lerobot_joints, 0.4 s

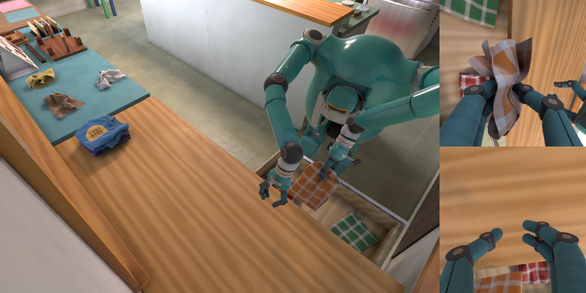R joints 91 17 -82 49 -101 73 -25, 611 -9 887, 24 -4 -97, -20 -98 -1, 29, tips 0 -24 146, 12 23 147, -12 22 147. L joints 124 42 -128 130 -131 50 125, 419 97 927, 51 -5 -86, 85 -9 52, 0, tips 0 6 146, 12 -6 148, -12 -6 148. Torso joints 488. Base. Camera 1125 181 1761, -51 -44 -74, -65 76 0
{"right_j1.pos": 91.4, "right_j2.pos": 17.1, "right_j3.pos": -82.2, "right_j4.pos": 49.2, "right_j5.pos": -100.6, "right_j6.pos": 72.5, "right_j7.pos": -25.3, "right_grip.pos": 23, "right_thumb_x.pos": 0.0, "right_thumb_y.pos": -23.9, "right_thumb_z.pos": 145.7, "right_index_x.pos": 11.5, "right_index_y.pos": 22.9, "right_index_z.pos": 146.7, "right_middle_x.pos": -11.5, "right_middle_y.pos": 22.1, "right_middle_z.pos": 146.9, "left_j1.pos": 123.8, "left_j2.pos": 41.9, "left_j3.pos": -127.6, "left_j4.pos": 129.9, "left_j5.pos": -130.5, "left_j6.pos": 49.7, "left_j7.pos": 124.7, "left_grip.pos": 0, "left_thumb_x.pos": 0.0, "left_thumb_y.pos": 6.5, "left_thumb_z.pos": 145.9, "left_index_x.pos": 11.5, "left_index_y.pos": -6.2, "left_index_z.pos": 147.7, "left_middle_x.pos": -11.5, "left_middle_y.pos": -6.3, "left_middle_z.pos": 147.7, "t1.pos": 488.1, "forward.pos": 0.0, "left.pos": 0.0, "turn_left.pos": 0.0}

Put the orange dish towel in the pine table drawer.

{"right_j1.pos": 91.5, "right_j2.pos": 17.2, "right_j3.pos": -82.2, "right_j4.pos": 49.3, "right_j5.pos": -100.6, "right_j6.pos": 72.5, "right_j7.pos": -25.3, "right_grip.pos": 23, "right_thumb_x.pos": 0.0, "right_thumb_y.pos": -24.0, "right_thumb_z.pos": 145.7, "right_index_x.pos": 11.5, "right_index_y.pos": 22.3, "right_index_z.pos": 146.7, "right_middle_x.pos": -11.5, "right_middle_y.pos": 22.4, "right_middle_z.pos": 146.9, "left_j1.pos": 116.5, "left_j2.pos": 48.9, "left_j3.pos": -124.9, "left_j4.pos": 130.8, "left_j5.pos": -136.3, "left_j6.pos": 53.9, "left_j7.pos": 120.3, "left_grip.pos": 0, "left_thumb_x.pos": 0.0, "left_thumb_y.pos": -25.3, "left_thumb_z.pos": 124.8, "left_index_x.pos": 11.5, "left_index_y.pos": 19.9, "left_index_z.pos": 132.2, "left_middle_x.pos": -11.5, "left_middle_y.pos": 20.1, "left_middle_z.pos": 132.6, "t1.pos": 488.3, "forward.pos": 0.1, "left.pos": -0.2, "turn_left.pos": 0.0}
